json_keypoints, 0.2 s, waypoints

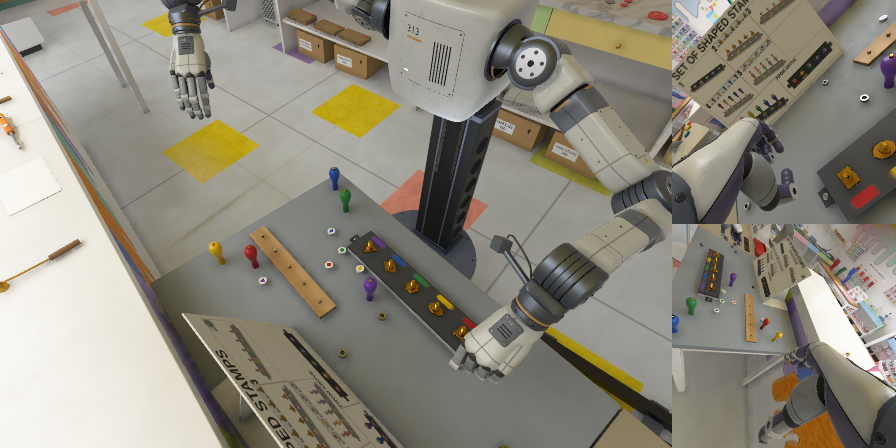R 540 -319 1113, 0 0 -100, 65 76 0, 96, tips 15 -12 123, 21 106 124, 4 106 125, -13 107 122, -28 104 102. L 557 457 947, 0 0 -100, -97 23 0, 14, tips 17 -26 106, 18 -67 108, 6 -44 74, -9 -40 66, -21 -39 59. Base. Camera 885 500 1638, -42 -48 -77, -71 70 -5
{"right": {"points": [539.7, -319.2, 1232.8, 502.4, -363.5, 1112.8, 577.2, -274.9, 1112.8], "thumb": [15.0, -12.0, 123.1], "index": [21.1, 105.7, 124.2], "middle": [4.0, 106.3, 125.3], "ring": [-12.5, 106.7, 121.6], "little": [-28.1, 104.4, 102.2]}, "left": {"points": [556.5, 457.2, 1066.7, 540.0, 461.0, 946.7, 573.1, 453.1, 946.7], "thumb": [17.1, -26.2, 106.3], "index": [17.6, -66.7, 107.8], "middle": [6.1, -43.7, 73.9], "ring": [-9.4, -40.0, 66.1], "little": [-21.1, -39.3, 59.3]}, "base": [0.0, 0.0, 0.000]}

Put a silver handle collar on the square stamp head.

{"right": {"points": [540.2, -319.1, 1232.9, 502.7, -363.4, 1112.9, 577.6, -274.8, 1112.9], "ring": [-12.6, 106.7, 121.6]}, "left": {"points": [570.1, 508.5, 1066.8, 553.2, 511.1, 946.8, 587.0, 505.3, 946.8], "thumb": [17.2, -26.5, 106.7], "index": [17.4, -67.1, 107.9], "middle": [6.1, -43.2, 73.6], "ring": [-9.3, -40.1, 66.2], "little": [-21.6, -39.1, 59.3]}, "base": [0.0, 0.2, 0.000]}
